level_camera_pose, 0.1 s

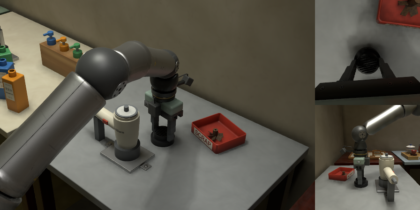R 28 774 1048, 0 100 0, 68 0 -74, 54. Camera 804, 1 55 84, 100 -2 0
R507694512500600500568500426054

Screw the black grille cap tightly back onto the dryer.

R507692512500600500568500427044
